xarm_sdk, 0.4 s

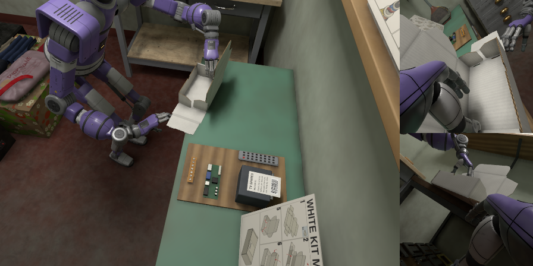R 400 -124 679, 50 59 -63, 41 48 77, 83, tips 15 -2 124, 21 96 126, 4 96 125, -12 97 121. L 510 139 851, 9 0 -100, -38 92 -4, 52, tips 15 -13 125, 21 -80 126, 4 -80 126, -13 -81 121. Base. Camera 792 -788 1674, -18 56 -81, 93 37 5
right.set_servo_cartesian([399.7, -124.5, 679.4, 129.3, -0.1, 139.7])
right.set_gripper_position(737)
right.move_thumb(15.2, -2.0, 124.3)
right.move_index(20.7, 96.0, 125.6)
right.move_middle(4.3, 96.5, 125.3)
right.move_ring(-12.3, 96.6, 121.4)
left.set_servo_cartesian([510.0, 138.6, 850.6, -177.9, 5.0, -157.4])
left.set_gripper_position(457)
left.move_thumb(14.7, -13.5, 124.6)
left.move_index(21.0, -80.3, 125.6)
left.move_middle(3.9, -79.9, 125.6)
left.move_ring(-12.5, -80.9, 121.4)
base.move(0.0, 0.0, 0.0)

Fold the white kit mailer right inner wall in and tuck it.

right.set_servo_cartesian([417.3, -124.5, 678.0, 129.8, 0.0, 139.6])
right.set_gripper_position(736)
right.move_thumb(15.3, -1.6, 124.8)
right.move_index(20.7, 95.4, 125.6)
right.move_middle(4.2, 97.1, 125.3)
right.move_ring(-12.3, 97.3, 121.4)
left.set_servo_cartesian([510.0, 125.3, 790.8, -178.0, -0.1, -150.7])
left.set_gripper_position(455)
left.move_thumb(14.8, -13.1, 124.7)
left.move_index(21.0, -80.2, 125.7)
left.move_middle(3.8, -80.1, 125.7)
left.move_ring(-12.5, -80.2, 121.7)
base.move(0.0, -0.1, 0.0)
